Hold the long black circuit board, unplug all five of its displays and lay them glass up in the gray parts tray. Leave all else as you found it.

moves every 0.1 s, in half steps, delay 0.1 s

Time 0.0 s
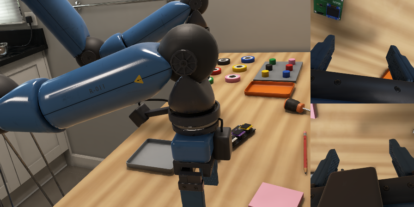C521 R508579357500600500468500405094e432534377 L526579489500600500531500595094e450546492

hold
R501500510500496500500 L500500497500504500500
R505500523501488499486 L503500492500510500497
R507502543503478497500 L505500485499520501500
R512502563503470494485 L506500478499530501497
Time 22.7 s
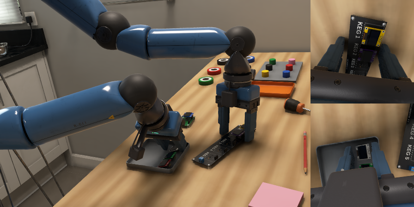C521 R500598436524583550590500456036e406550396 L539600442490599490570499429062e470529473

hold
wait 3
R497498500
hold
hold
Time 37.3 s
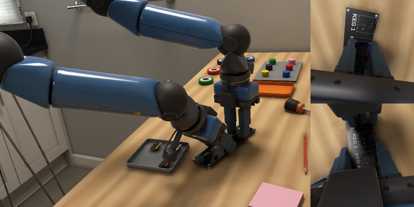C521 R528598431547575546570500428049e428521397 L540597440500600500570500429026e472507467

L504484499
L504482499
L503486500
hold
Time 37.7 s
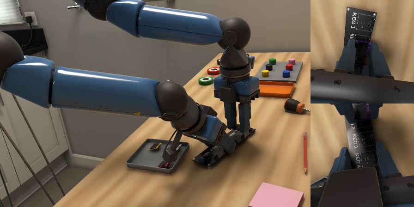C521 R528598431547575546570500428049e428521397 L540593440501600500570499429026e470509468

L501500501
hold
hold
L493490501499498501500
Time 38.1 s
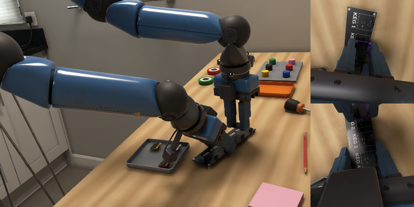C521 R528598431547575546570500428049e428521397 L540592440501600500570500429026e470510468

L479478506499496501500
L456476514501492501500
L434478518501488501500
L418484515501486501500
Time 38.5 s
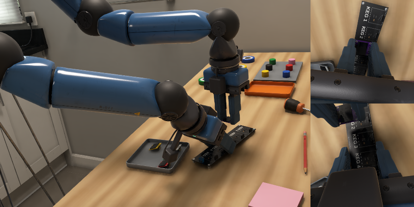C521 R528598431547575546570500428049e428521397 L533587442501600500573499432026e462518471

L408490510500484503500
L404498503500484503500
L403504493501484501500
L404508483501484501500
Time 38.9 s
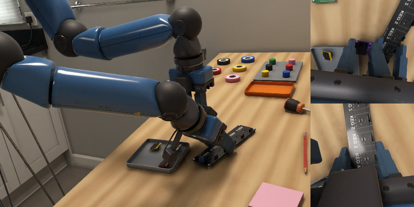C521 R528598431547575546570500428049e428521397 L512585443501600500581499441026e443531477

L406514476500482503500
L410522469500484503500
L418532462499486501500
R492520500 L439544467499488501500
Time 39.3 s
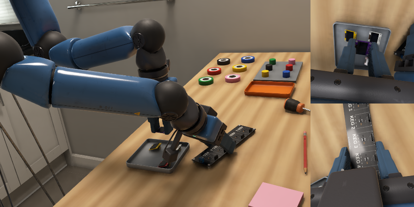C521 R528598431547575546570500428049e428521397 L492588437501600500588500452026e427536481

R494514500 L467554479499492501500
R497508500 L488544490
R500502500498500504513 L494526497500500500510
R500500500 L499512499500500500509
